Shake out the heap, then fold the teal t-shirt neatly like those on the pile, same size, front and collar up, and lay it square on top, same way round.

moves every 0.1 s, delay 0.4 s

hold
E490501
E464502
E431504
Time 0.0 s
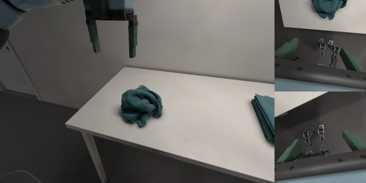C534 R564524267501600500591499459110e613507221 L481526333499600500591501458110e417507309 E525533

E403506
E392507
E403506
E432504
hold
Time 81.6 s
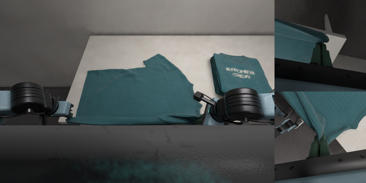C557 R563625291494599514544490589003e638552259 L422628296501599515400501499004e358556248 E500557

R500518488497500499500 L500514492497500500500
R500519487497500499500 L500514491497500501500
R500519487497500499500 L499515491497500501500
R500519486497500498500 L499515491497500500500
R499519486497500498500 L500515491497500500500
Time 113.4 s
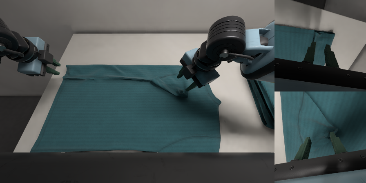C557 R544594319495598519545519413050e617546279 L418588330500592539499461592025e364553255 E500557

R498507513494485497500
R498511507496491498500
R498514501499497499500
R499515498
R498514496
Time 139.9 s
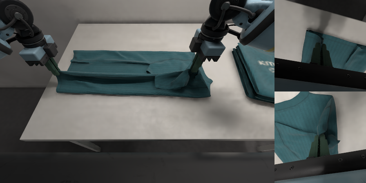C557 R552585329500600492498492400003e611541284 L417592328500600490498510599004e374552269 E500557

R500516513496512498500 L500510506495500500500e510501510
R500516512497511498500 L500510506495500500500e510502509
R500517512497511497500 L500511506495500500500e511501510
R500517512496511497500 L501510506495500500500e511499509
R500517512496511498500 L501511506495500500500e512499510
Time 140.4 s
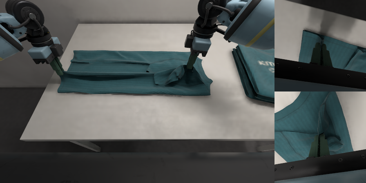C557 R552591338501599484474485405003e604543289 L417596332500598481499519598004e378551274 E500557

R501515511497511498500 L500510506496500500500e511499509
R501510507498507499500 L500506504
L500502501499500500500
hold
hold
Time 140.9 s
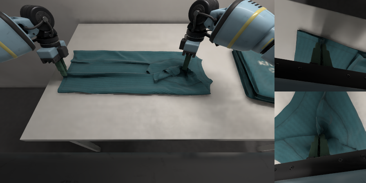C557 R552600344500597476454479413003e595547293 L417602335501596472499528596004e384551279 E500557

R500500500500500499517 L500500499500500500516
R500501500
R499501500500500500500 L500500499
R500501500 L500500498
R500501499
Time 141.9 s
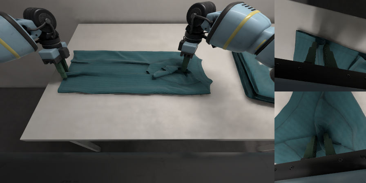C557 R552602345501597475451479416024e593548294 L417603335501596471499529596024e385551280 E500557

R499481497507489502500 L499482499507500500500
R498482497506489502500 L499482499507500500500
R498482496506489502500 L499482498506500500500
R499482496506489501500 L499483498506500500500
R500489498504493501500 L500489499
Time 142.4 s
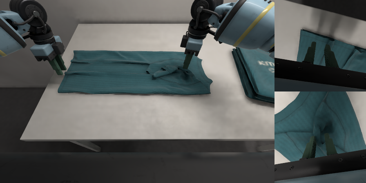C557 R551595344501599484465486407024e598545292 L417596334500598479498521598024e381548277 E500557

hold
hold
R499500500
R499500499500499500526
R497501498500492500500
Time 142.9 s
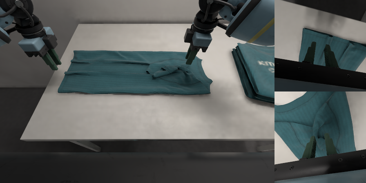C557 R551586342500600496484496401024e603541289 L416587333500600490499510600024e376545273 E500557

R495503496500485500500
R494504495500482500500
R494504495500481500500
R494504495500481501500
R494504495500481501500
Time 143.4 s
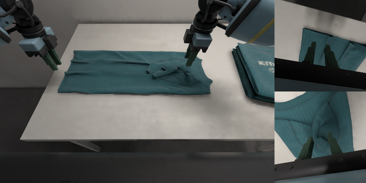C557 R550587342501600496491496400045e603541289 L416588333500599490499510599024e377545273 E500557

R494503495501481501500
R494503495501481500500
R494503494500482500500
R493504494500482501500
R493504495500481501500
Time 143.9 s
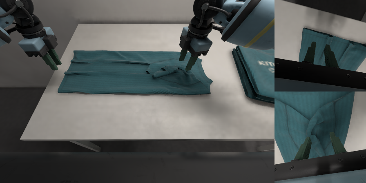C557 R546589339501600496527496404050e603543289 L416588333500599490499510599024e377545273 E500557

R494503495500481500500
R494503495500481500500
R494504495500481501500e499498501
R494504495500482501500
R494503495501482501500
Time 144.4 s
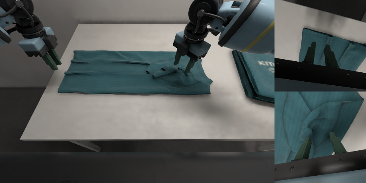C557 R543591336502600497559497419050e603544289 L416588333500599490499510599024e377545273 E500557

R494503495501481501500
R494504494500481500500
R494504495500482500500
R493503495500481501500
R494503495500481501500
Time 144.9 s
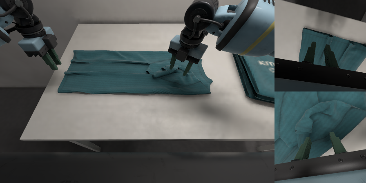C557 R540592333501600499583498445050e602543289 L416587333500599490499510599024e377545273 E500557

R494504495501481500500
R494504495501482500500
R493503494500482501500
R494503495500481501500
R494505496500482500500
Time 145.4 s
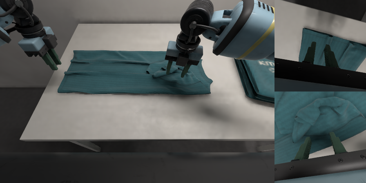C557 R537594330501600499597499477050e602545290 L416587333500599490499510599024e377545273 E500557

R496510498500489500500
R499516501
R501519503
R500518503
R500511502
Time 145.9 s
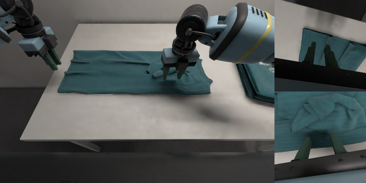C557 R534596328500600500600500509050e601546290 L416587333500599490499510599024e377545273 E500557

hold
hold
hold
R500500508501500500500
R499500516
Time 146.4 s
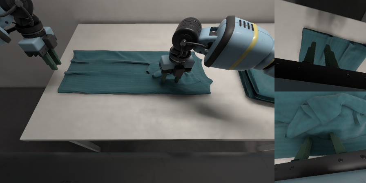C557 R533604329500600500599500512050e600550290 L416587333500599490499510599024e377545273 E500557

R498500519501500501500
R498500518
R499500518502500500500
R498500518
R498500519502500500500
R498500519
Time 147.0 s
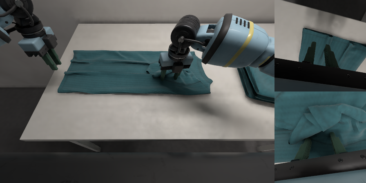C557 R533604334500600501599500511050e598550291 L416587333500599490499510599024e377545273 E500557

R498500519502500500500
R498500519
R498500518502500500500
R499500518
R499500519502500500500
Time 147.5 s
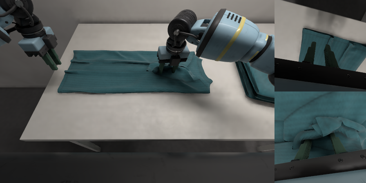C557 R532604343499600503599500511050e592550294 L416587333500599490499510599024e377545273 E500557

R498500519
R498500519502500499500
R498500519
R498500519502500500500
R498500518
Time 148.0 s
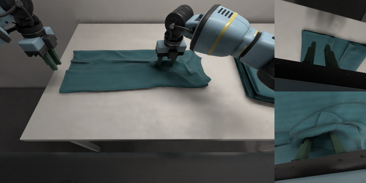C557 R531604353499600506599500511050e586549296 L416587333500599490499510599024e377545273 E500557

R498500518502500500500
R498498518502500500500
R499489512502500500500
R500478505503500500500
R501472501503500500500
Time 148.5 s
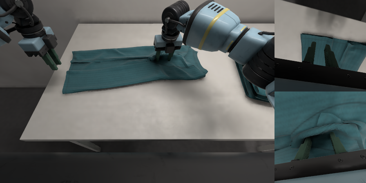C557 R529604364500600508599499512050e577549298 L416587333500599490499510599024e377545273 E500557

R500471500502500500500
R500472501502500500500
R500474501502500500500
R500484500
hold
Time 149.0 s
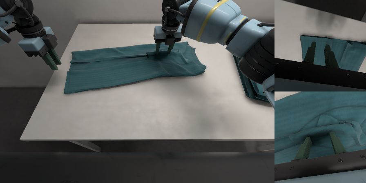C557 R529596369499599512599499512050e574544299 L416587333500599490499510599024e377545273 E500557

R500500500
hold
B501500500
B509500500
B522500500
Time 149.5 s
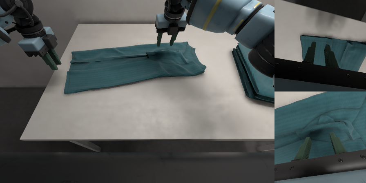C557 R529586369499599515599499512050e575539299 L416587333500599490499510599024e377545273 E500557

B531500499
B530500499
B517500499
hold
hold
hold
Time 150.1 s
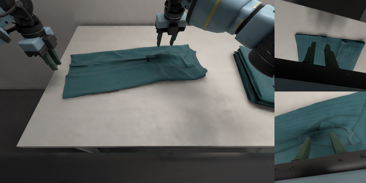C557 R529586369499599515599499512050e575539299 L416587333500600490499510599024e377545273 E500557

hold
hold
hold
hold
hold
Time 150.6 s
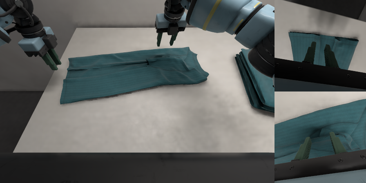C557 R529586369499599515599499512050e575539299 L416587333500599490499510599024e377545273 E500557

hold
R501501499499508501510
R503502498499515501500
R503503498499518501500
R503503499499519501500
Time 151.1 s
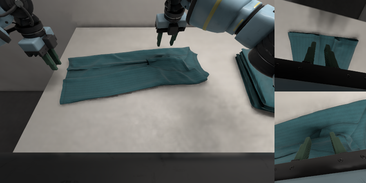C557 R529586369499599515599499512050e575539299 L416587333500599490499510599024e377545273 E500557

R503503498499519501500
R503503498498518501500
R504503498498518502500
R503503498499518502500
R503503498499518501500
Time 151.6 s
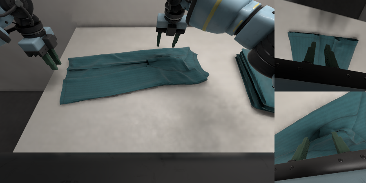C557 R530587368501599513599501486060e575540299 L416587333500599490499510599024e377545273 E500557

R503503498499518501500
R503503499499518501500
R504503499498518501500
R503502498498519502500
R503502498499519502500
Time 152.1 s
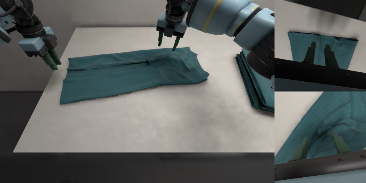C557 R532589367503599510589502454060e575541299 L416587333500599490499510599024e377545273 E500557

R503503498499518501500
R503503498499518501500
R503503498499518501500
R503502498499518501500
R503503498499518502500
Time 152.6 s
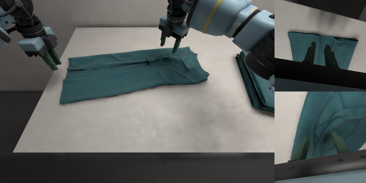C557 R534590367503600506567503426060e575542299 L416587333500599490499510599024e377545273 E500557

R504503498498518502500
R504503498498518501500
R503502499499518501500
R503503499499518501500
R503503499499517501500
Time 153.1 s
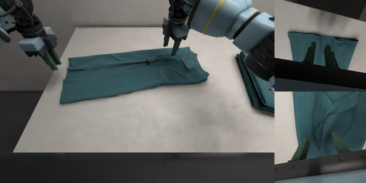C557 R535592365502600503538502408060e576543299 L416587333500599490499510599024e377545273 E500557

R502502499499511501500
hold
hold
hold
R496506498501500500484
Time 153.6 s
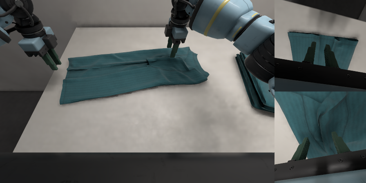C557 R537593365501600500508500400060e576544298 L416587333500599490499510599024e377545273 E500557

R493512496
R492515495500499500500
R493515496
R495513497
R498511499
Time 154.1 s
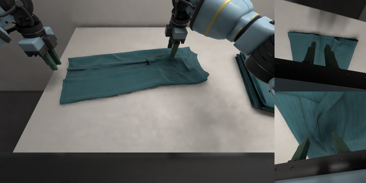C557 R537594364500600500501500400054e577545298 L416587333500599490499510599024e377545273 E500557

R500510500
R500509500
R500505500
R500502500
hold
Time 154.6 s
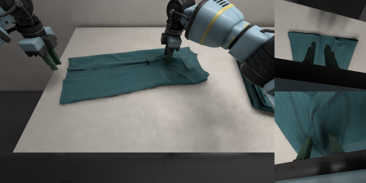C557 R534601363500600500502500400044e577548298 L416587333500599490499510599024e377545273 E500557

R500500500500500500490
R500500500500500500490
R500500500500500500490
R500500500500500500496
hold
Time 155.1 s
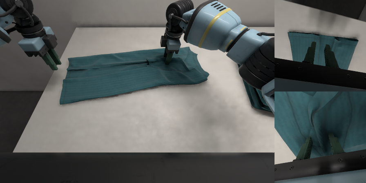C557 R534604363500600500502500400044e577550298 L416587333500599490499510599024e377545273 E500557

hold
R500500500500500500490
R500500500500500500490
R500500500500500500497
hold
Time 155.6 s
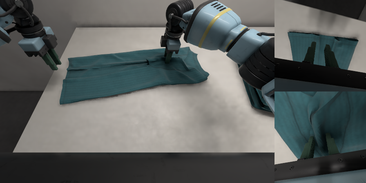C557 R534604363500600500502500400030e577550298 L416587333500599490499510599024e377545273 E500557

hold
hold
R500500500500500500492
hold
hold
hold
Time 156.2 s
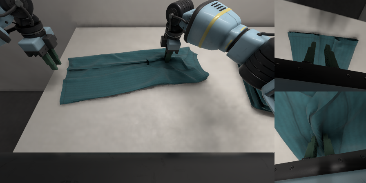C557 R534604363500600500502500400017e577550298 L416587333500599490499510599024e377545273 E500557

R500500500500500500495
hold
hold
hold
hold
hold
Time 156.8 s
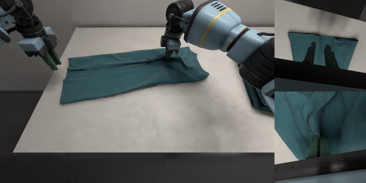C557 R534604362500600500502500400004e577550298 L416587333500599490499510599024e377545273 E500557

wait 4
R500494499
R500488497
R500485496
R500485495
R501485495
R501486496
R500486496500501500500
R500486496
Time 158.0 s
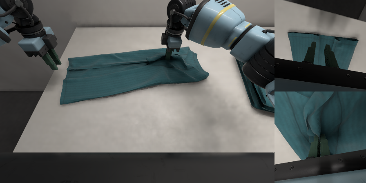C557 R534600361500600500502500400004e578548298 L416587333500599490499510599024e377545273 E500557

R500491497
R500497499
hold
hold
R501492490
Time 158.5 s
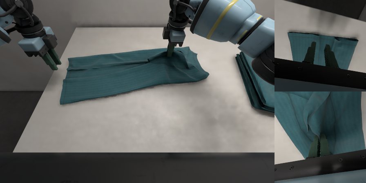C557 R534592359500600501501501400004e581544298 L416587333500599490499510599024e377545273 E500557

R501484479
R502481474
R502482474
R501483475
R501484474499499500500
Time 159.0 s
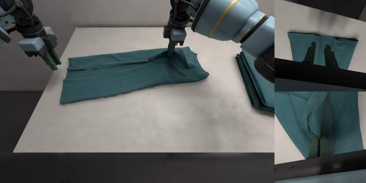C557 R534591358500600500501500400004e583544297 L416587333500599490499510599024e377545273 E500557

R502486473
R502488472499500500500e516491493
R502490472e515486493
R501491471e515490492
R501493471e514495492
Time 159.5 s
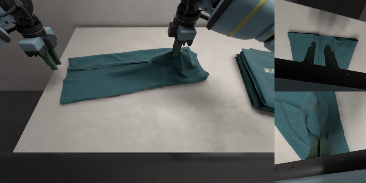C557 R535580343500600501502501400004e593541294 L416587333500599490499510599024e377545273 E500557

R502497470
R502502470
R502506470499500500500
R502509470
R502511470
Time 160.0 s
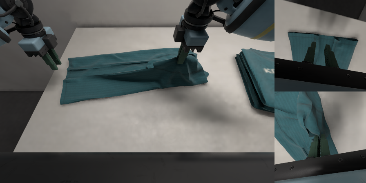C557 R536575328500600501502501400004e602537290 L416588333500599490499510599024e377545273 E500557

R502512470
R501514472
R501515475
R501517478
R502519480499500500500
